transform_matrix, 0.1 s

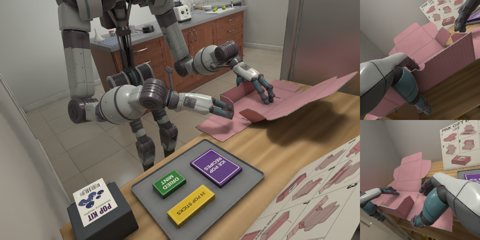R 633 -25 937, -1 79 -62, 99 7 7, 86, tips 21 5 153, 30 111 155, 6 111 154. L 641 199 878, 30 -2 -95, -95 8 -30, 119, tips 21 11 152, 30 -130 153, 6 -133 154. Base. Camera 1120 -558 1363, -68 49 -54, 65 75 -14
right matrix: -0.099 0.995 -0.011 0.633 0.612 0.070 0.788 -0.025 0.784 0.071 -0.616 0.937; gripper: 0.086; thumb: 0.021 0.005 0.153; index: 0.030 0.111 0.155; middle: 0.006 0.111 0.154
left matrix: -0.079 -0.950 0.301 0.641 -0.997 0.076 -0.021 0.199 -0.003 -0.302 -0.953 0.878; gripper: 0.119; thumb: 0.021 0.011 0.152; index: 0.030 -0.130 0.153; middle: 0.006 -0.133 0.154
base: 0.000 0.000 0.000

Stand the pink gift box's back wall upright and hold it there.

right matrix: -0.100 0.995 -0.028 0.644 0.603 0.083 0.793 -0.026 0.791 0.063 -0.608 0.935; gripper: 0.090; thumb: 0.021 0.002 0.153; index: 0.030 0.113 0.155; middle: 0.006 0.114 0.154
left matrix: -0.079 -0.957 0.279 0.641 -0.997 0.075 -0.022 0.199 0.000 -0.280 -0.960 0.872; gripper: 0.118; index: 0.030 -0.128 0.154; middle: 0.006 -0.127 0.155
